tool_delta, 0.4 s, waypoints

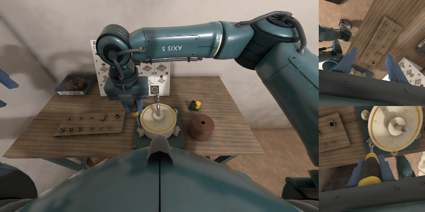R -85 303 239, 1 100 1, 100 -1 5, 29. L -389 194 206, 0 100 1, -33 -1 94, 62. Base. Head 0 50. Camera 492, 0 77 64, 100 0 0

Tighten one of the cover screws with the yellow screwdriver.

R501498503497500610471 L500500500 B500500500
